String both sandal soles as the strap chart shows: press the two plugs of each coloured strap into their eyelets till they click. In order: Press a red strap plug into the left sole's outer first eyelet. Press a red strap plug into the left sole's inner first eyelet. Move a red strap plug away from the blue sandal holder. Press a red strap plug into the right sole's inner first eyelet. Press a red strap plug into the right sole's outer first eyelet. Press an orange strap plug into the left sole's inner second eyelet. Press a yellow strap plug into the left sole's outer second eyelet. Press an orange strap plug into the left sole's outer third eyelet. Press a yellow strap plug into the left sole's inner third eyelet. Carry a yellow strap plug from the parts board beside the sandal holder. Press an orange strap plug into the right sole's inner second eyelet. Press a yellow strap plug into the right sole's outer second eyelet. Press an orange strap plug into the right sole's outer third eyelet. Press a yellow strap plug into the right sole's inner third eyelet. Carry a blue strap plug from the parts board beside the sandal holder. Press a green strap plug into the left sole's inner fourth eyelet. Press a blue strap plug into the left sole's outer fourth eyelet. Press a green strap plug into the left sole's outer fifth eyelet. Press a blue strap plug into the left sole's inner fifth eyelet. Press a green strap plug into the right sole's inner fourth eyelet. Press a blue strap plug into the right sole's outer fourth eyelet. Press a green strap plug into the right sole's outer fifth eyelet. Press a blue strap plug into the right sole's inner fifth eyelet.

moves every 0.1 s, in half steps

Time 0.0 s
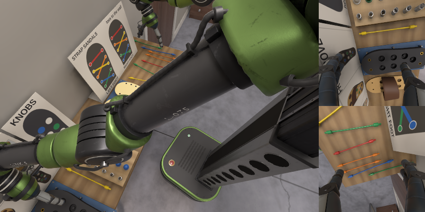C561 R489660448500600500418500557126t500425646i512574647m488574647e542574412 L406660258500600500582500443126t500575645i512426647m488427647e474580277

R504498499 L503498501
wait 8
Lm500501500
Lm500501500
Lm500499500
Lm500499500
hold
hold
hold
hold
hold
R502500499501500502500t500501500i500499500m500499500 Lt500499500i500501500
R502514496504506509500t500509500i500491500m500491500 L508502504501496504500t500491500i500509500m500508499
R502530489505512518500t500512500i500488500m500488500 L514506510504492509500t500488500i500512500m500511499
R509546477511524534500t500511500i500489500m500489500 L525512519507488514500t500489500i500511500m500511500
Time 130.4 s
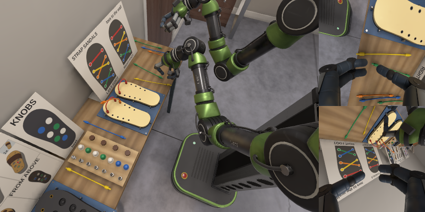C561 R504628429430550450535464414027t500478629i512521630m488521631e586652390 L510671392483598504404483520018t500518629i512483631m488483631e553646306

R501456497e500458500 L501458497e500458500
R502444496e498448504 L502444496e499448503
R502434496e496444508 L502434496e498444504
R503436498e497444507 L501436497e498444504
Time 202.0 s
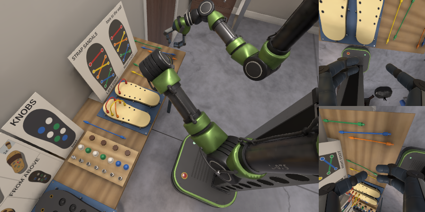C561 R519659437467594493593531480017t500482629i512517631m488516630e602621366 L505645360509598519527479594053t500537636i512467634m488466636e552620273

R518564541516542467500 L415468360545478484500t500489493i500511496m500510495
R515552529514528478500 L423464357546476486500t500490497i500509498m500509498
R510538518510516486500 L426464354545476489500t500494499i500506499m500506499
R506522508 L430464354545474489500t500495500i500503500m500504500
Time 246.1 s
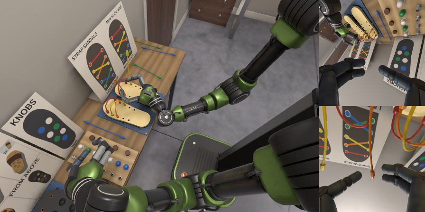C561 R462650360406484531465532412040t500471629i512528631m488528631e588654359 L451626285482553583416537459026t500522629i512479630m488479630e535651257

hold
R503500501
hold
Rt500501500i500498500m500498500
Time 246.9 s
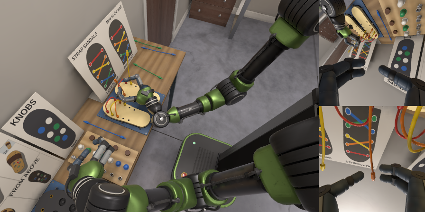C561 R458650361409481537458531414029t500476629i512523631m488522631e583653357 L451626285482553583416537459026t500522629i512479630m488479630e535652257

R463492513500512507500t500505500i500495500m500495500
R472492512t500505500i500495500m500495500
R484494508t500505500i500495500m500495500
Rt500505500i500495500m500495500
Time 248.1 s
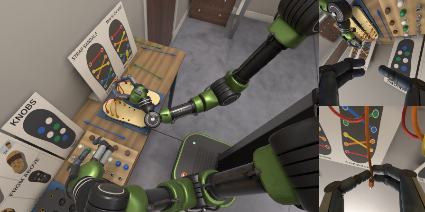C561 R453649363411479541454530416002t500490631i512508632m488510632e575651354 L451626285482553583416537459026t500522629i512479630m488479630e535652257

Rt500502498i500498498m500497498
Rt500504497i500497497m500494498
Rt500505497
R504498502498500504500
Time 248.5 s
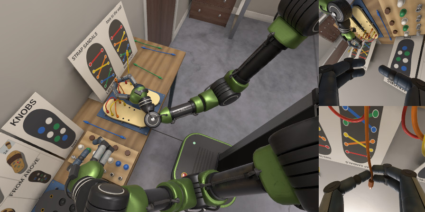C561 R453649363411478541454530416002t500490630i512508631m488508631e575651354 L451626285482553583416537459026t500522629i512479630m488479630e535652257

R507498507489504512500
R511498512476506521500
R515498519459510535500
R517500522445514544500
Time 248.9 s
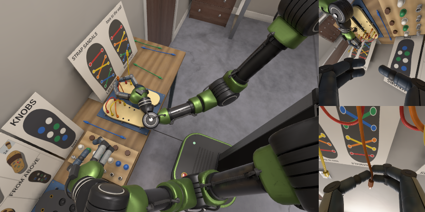C561 R454648365415474546450515415001t500490630i512508631m488508631e573650353 L451626285482553583416537459026t500522629i512479630m488479630e535652257

R520502525437516550500t500505497i500496498
R522504526434516549500t500506497m500496498
R522506526431516549500i500495498m500495498
R522506526429514545500t500507496i500495497m500495497
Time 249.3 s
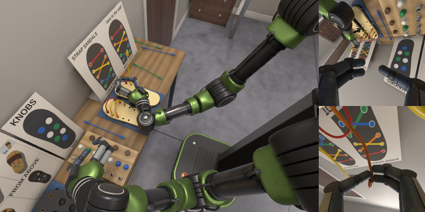C561 R458649370430473566445462425001t500490630i512508631m488508631e568648351 L451626285482553583416537459026t500522629i512479630m488479630e535652257

R520510525428512544500
R522512526427512542500i500494497m500494497
R522514526426510540500t500507496
R521516524426508540500
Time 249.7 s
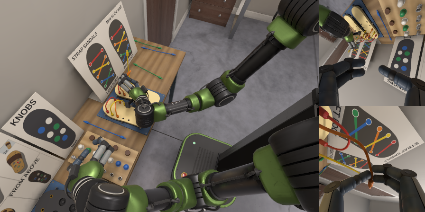C561 R462652374440488579456423454001t500490630i512508631m488508631e569648352 L451626285482553583416537459026t500522629i512479630m488479630e535652257

R520518525425504539500
R518518524425502539500
R518520524424500537500
R517520522424498537500
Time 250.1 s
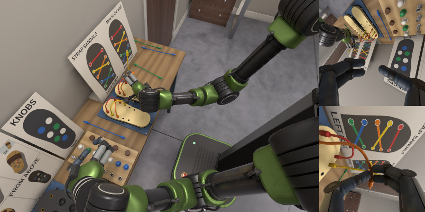C561 R465656378441510580475403494000t500490630i512508631m488508631e574651356 L451626285482553583416537459026t500522629i512479630m488479630e535652257

R517522522424494537500
R516524520424492537500
R516526520425490539500
R515526519425486539500
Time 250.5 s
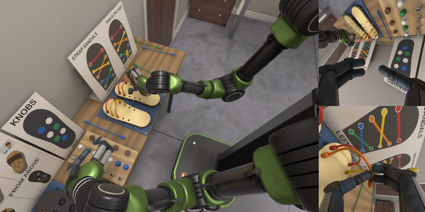C561 R467661381433530568496407537000t500490630i512508631m488508631e583654361 L451626285482553583416537459026t500522629i512479630m488479630e535652257

R514526517426484540500
R512526514429482541500
R511526512431480541500
R509524510436480541500
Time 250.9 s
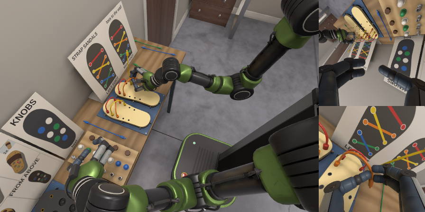C561 R468666383419537546509431572000t500490630i512507631m488508631e596656365 L451625285482553583416537459026t500522629i512479630m488479630e535652257

R507522510440480540500
R506522508445482540500
R503522505449482539500
R505520504454482536500
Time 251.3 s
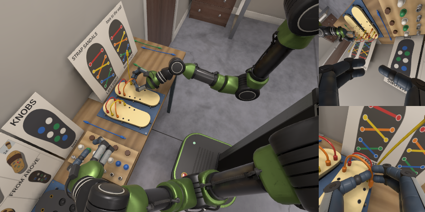C561 R468670384408529526513461591000t500491630i512507631m488508631e605656364 L451625285482553583416537459026t500522629i512479630m488479630e535652257

R502516503461484531500
R504512502467488527500t500506497i500496498m500496498
R501508502476492521500t500504498i500497498m500497498
R502506499484494516500
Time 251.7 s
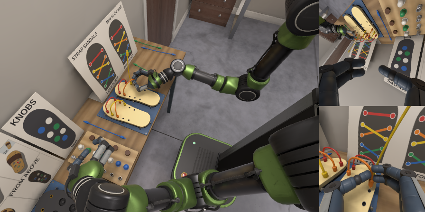C561 R468672384403519515511480597000t500491630i512507631m488508631e606656364 L451626285482553583416537459026t500522629i512479630m488479630e535652257

Rm500497499
hold
hold
R503498501
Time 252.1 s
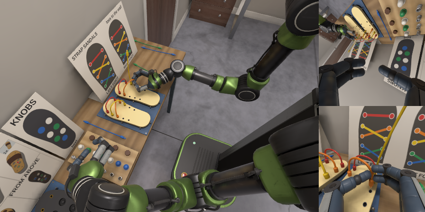C561 R468672384402517513510482598000t500490630i512507631m488508631e605656364 L451625285482553583416537459026t500522629i512479630m488479630e535652257

hold
hold
hold
hold
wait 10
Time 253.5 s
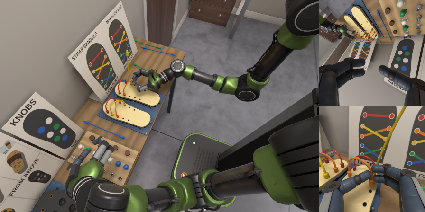C561 R468672384402517513510482598000t500490630i512507631m488508631e605656364 L451626285482553583416537459026t500522629i512479630m488479630e535652257

hold
hold
hold
hold
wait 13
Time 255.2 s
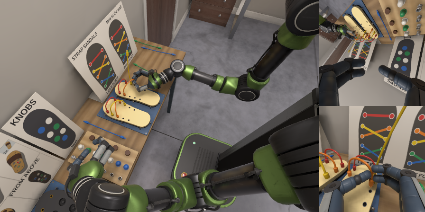C561 R468672384402517513510482598000t500490630i512508631m488508631e605656364 L451626285482553583416537459026t500522629i512479630m488479630e535652257

hold
hold
hold
hold
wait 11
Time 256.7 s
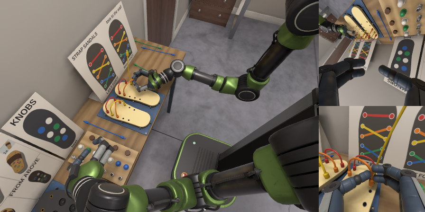C561 R468672384402517513510482598001t500490630i512508631m488508631e605656364 L451626285482553583416537459026t500522629i512479630m488479630e535652257

hold
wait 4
R507504500
R512508499
R512512499
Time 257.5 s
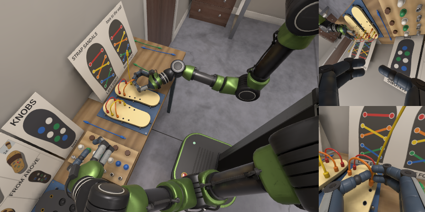C561 R469672384402517513510482598001t500490630i512508631m488508631e606656364 L451626285482553583416537459026t500522629i512479630m488479630e535652257

R507510500
R503508501
R500508500
R500506500
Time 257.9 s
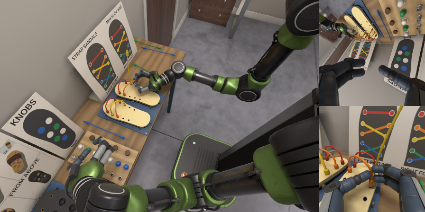C561 R469674384402517513510482598001t500490630i512508631m488508631e606656364 L451625285482553583416537459026t500522629i512479630m488479630e535652257

R500506500
hold
hold
hold
Rt500506497i500496498m500495498
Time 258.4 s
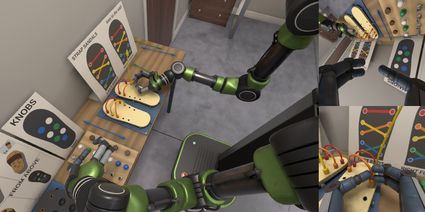C561 R469675384402517513510482598001t500490630i512508631m488508631e606656364 L451625285482553583416537459026t500522629i512479630m488479630e535652257

R500502500t500508495i500494497m500494497
R500504500t500509494i500493496m500493496
Rt500510494m500492496
R503506501t500510493i500492495
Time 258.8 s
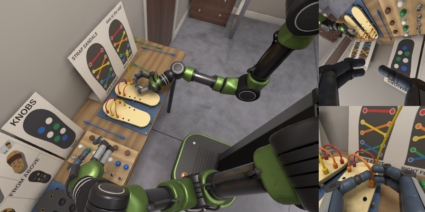C561 R469675384402517513510482598000t500491630i512507631m488508630e606656364 L451625285482553583416537459026t500522629i512479630m488479630e535652257

R504508499
R504512499
R503514498t500510494
R503516498
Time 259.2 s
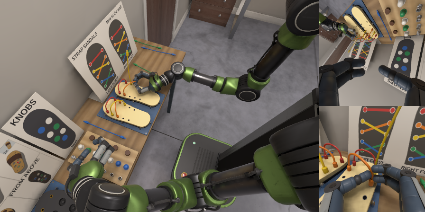C561 R469676384402517513510482598000t500491629i512507631m488508630e606656364 L451625285482553583416537459026t500522629i512479630m488479630e535651257

R503516498
R503518498
R502520499
R502522499
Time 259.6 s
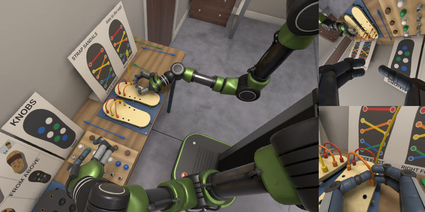C561 R469677384402516513510482598000t500491629i512507631m488509630e606656364 L451625285482553583416537459026t500522629i512479630m488479630e535651257

hold
hold
hold
R504504499t500507495i500494497m500493497 Lt500507500i500494500m500493500
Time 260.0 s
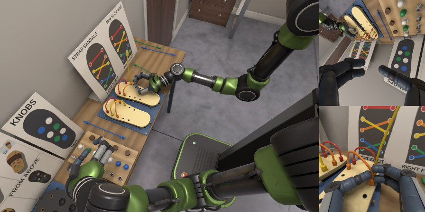C561 R469678384402516513510482598000t500491629i512507631m488509630e605656364 L451625285482553583416536459026t500522629i512479630m488479630e535651257

R506496498t500499498i500502499m500501499
R506494498t500490500i500511500m500509500 Li500494500
Rt500487500i500514500m500512500 L502498506
R511494498t500487501i500514500m500513501 L503498529498492504500
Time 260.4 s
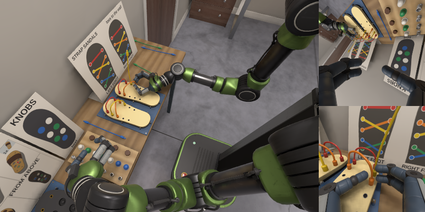C561 R469677384402517513510482598018t500482629i512517631m488517630e606656364 L451626285482553583417537459039t500529629i512472631m488472630e535652257

R515494497t500493500i500507500m500507500 L501502562494484509500
R527494497t500498500i500502500m500503500 L500510604493474514500
R538492496 L502518636492468517500
R553486496 L509526653493466519500
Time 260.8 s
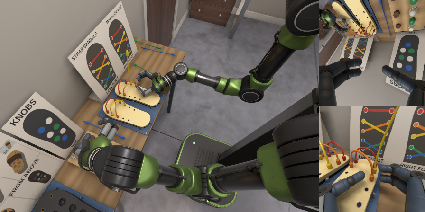C561 R474676383402517513510482598027t500478629i512521631m488522630e609656362 L450628303466554577421529445040t500529629i512472631m488472630e542653263

R560476496496498501500 L517528657493466522500
R556458511472496495500 L522528654495468525500
R544442526449490489500 L524526650496472529500
R531430542430486482500 L526526649495474532500
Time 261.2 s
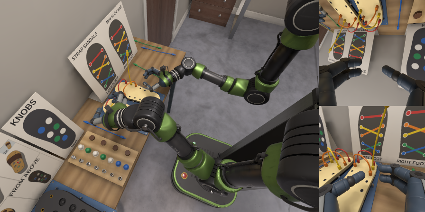C561 R483669385403523507507500600027t500478629i512521631m488522630e615655359 L453633329445550567430516431040t500529629i512472631m488472630e552655268

R524428549421480479500 L526526649497476536500
R525424555418478478500 L530530651497476538500
R533422560418474475500 L534532651498474540500
R543420560418474475500 L542536652497474543500
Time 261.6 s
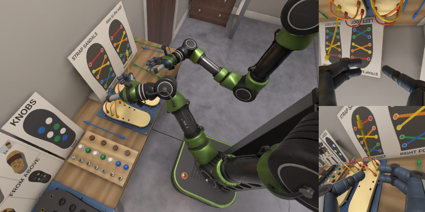C561 R487657394408533481497545589027t500478629i512521631m488522630e605656363 L457638354426538556439500420040t500529629i512472631m488472630e554655273

R550420563420472474500 L548538651498474547500
R553422561420472474500 L557536649498474554500
R554424562420470474500 L565530642498476557500
R554424562421470476500 L566522622498482554500
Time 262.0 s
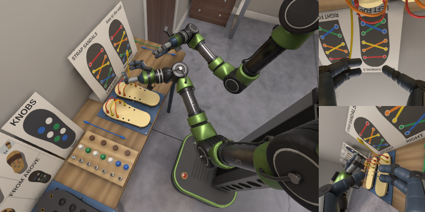C561 R496644404418530451495581558027t500478629i512521631m488522630e596655374 L466644380411513543455482412040t500529629i512472631m488472630e552652288

R552424564424468477500 L556514597500490546500
R547428560431470479500 L534508569501494533500
R542436551443472483500 L513502544500498522500
R533450538456478489500 L500500522
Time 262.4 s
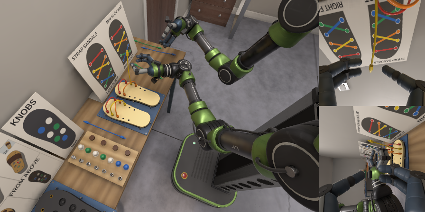C561 R505632414432515429499598521027t500478629i512521631m488522630e590653384 L471645392408496539463474411040t500529629i512472631m488472630e552646302

R522464526468484492500
R513478513481492496500
L501498497500500500500
hold
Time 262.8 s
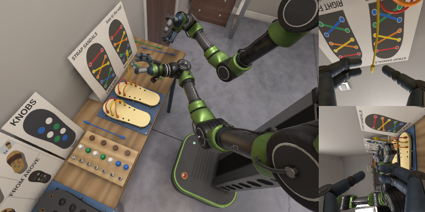C561 R507629416436508424501599510027t500478629i512521631m488522630e589652388 L471645392408495539463473411040t500529629i512472631m488472630e551646303

hold
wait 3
R501498494 L500498493
R500498493
hold
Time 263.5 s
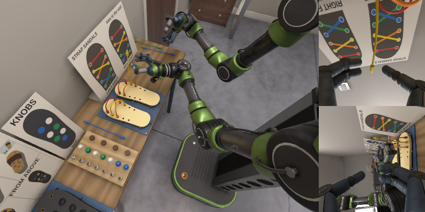C561 R507629416436508424501599510027t500478629i512521631m488522630e589652388 L471645392408495539463473411040t500529629i512472631m488472630e551646303

hold
hold
L489498502t500498500i500502500m500502500
L479496505t500495500i500505500m500505500
L468496510
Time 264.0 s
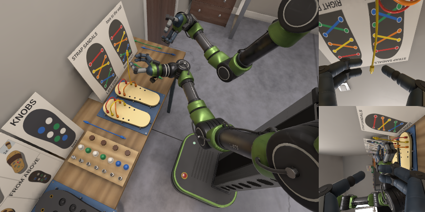C561 R507629416436508424501599510027t500478629i512521631m488522630e589652388 L469645393408495539464473411037t500527629i512474631m488474630e551645303

L463496510498500501500t500495500i500505500m500505500
L468498510t500495500i500505500m500505500
L476496507t500495500i500505500m500505500
L488498503t500495500i500505500m500505500
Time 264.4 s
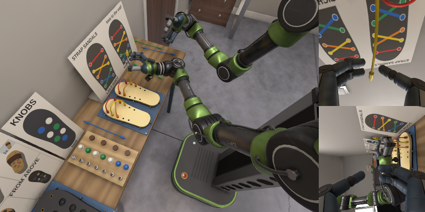C561 R507629416436508424501599510027t500478629i512521631m488522630e589652388 L463645395408495539464472411024t500521629i512479631m488480630e548643307

L496498501t500495500i500505500m500505500
Lt500495500i500505500m500505500
Lt500495500i500505500m500505500
Lt500495500i500505500m500505500
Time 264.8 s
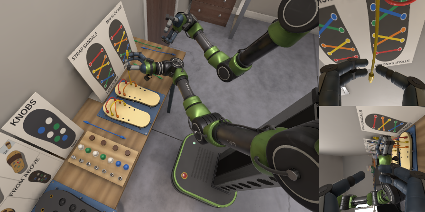C561 R507629416436508424501599510027t500478629i512521631m488522630e589652387 L463645395408495539464472411013t500515629i512485631m488485630e548643307

Lt500495500i500505500m500505500
Lt500495500i500505500m500505500
Lt500495500i500505500m500505500
Lt500495500i500505500m500505500
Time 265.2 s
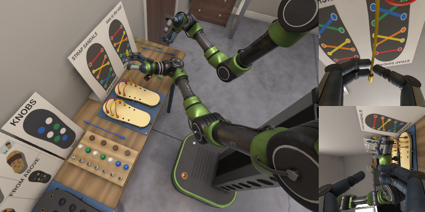C561 R507629416436508424501599510027t500478629i512521631m488522630e589652387 L463645395408495539464472411003t500510630i512490631m488490631e548643307

Lt500495500i500505500m500505500
Lt500499499i500506499m500506499
Li500502499m500506499
Lm500507498
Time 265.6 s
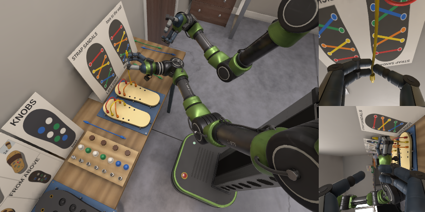C561 R507629416436508424501599510027t500478629i512521631m488522630e589652388 L463645395408495539464472411001t500511631i512492632m488493632e548643307

L501496494504500499500m500507499
L501496490517496500500t500495498i500504498m500502498
L500498483537492501500t500493496i500506497m500503497
L502498474559488501500t500491495i500507496m500504496
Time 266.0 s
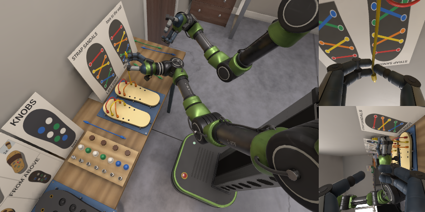C561 R507629416436508424501599510027t500478629i512521631m488522630e589652388 L463644394407492537465480408001t500511631i512492632m488494632e547643308

L502500467573486501500
L503502464581482498500
L501504463583482497500
L500506464583480495500
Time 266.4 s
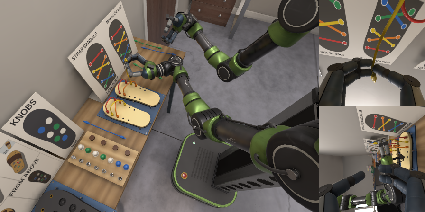C561 R507629416436508424501599510027t500478629i512521631m488522630e589652388 L463644388405478521474522406000t500510630i512492631m488494631e547640311

L501510463584482492500
L500512464585482491500
L503516464586484488500
L500518464585486486500
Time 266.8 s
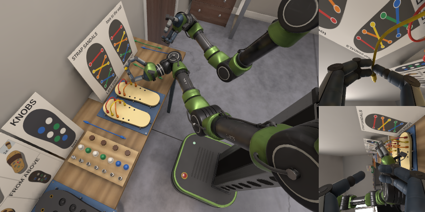C561 R507629416436508424501599510027t500478629i512521631m488522630e589652387 L463646383403477503483561423000t500510630i512492631m488494631e546639313

L501522466584488485500
L501522466584490482500
L502524467584492482500
L500526468583496480500
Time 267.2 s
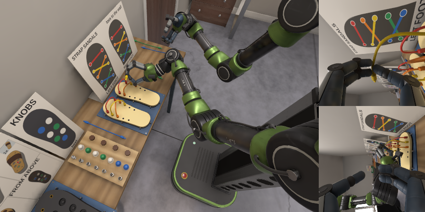C561 R507629416436508424501599510027t500478629i512521631m488522630e589652387 L463651376401491485496594467000t500510630i512492631m488494631e547642309

L500528471583498480500
L500528471583500480500
L501530473585502479500
L500530476583506480500
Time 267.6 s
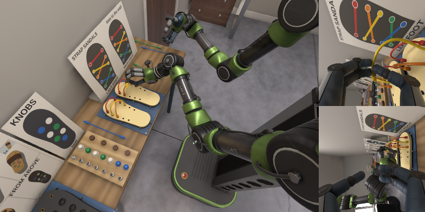C561 R507629416436508424501599510027t500478629i512521631m488522630e589652388 L463657372402511485508598515000t500510630i512492631m488494631e548647298

L502532477584508482500
L501532480583510483500
L501534480584512485500
L500534483584514485500
